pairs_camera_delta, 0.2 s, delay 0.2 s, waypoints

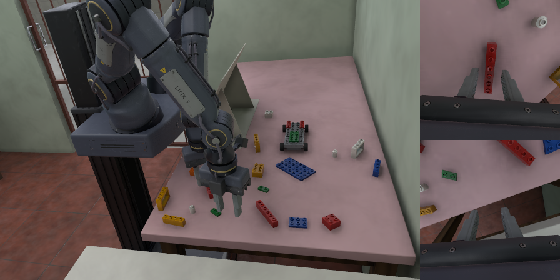R 47 168 859, 13 85 50, 86 15 -49, 38. L -9 122 1072, 13 86 50, -97 22 -13, 38. Base. Camera 1417, -14 -85 -50

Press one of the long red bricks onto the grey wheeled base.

R: position x=+0 y=+0 z=+0 rotation rx=-0.1 ry=+0.0 rz=-0.2 | L: position x=+3 y=+10 z=+6 rotation rx=+0.2 ry=-0.1 rz=-0.3 | base forward=+0 left=+0 turn_left=-0.1
